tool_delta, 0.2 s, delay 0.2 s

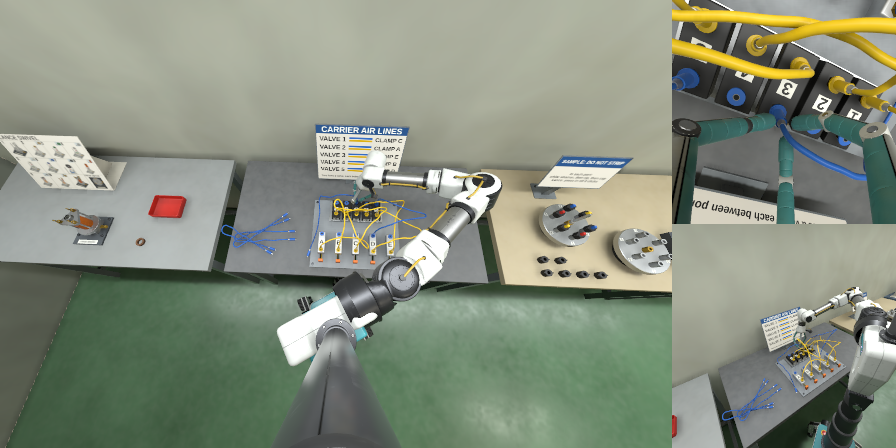R 102 1028 528, -16 99 -2, -98 -15 13, 17, tips 0 -16 199, 12 9 199, -11 9 198. Base. Head -28 69. Camera 1139, 0 93 36, 100 0 0

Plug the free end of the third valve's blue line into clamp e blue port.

R500499500500500500517t500485501i505502501m494501502 B500500500
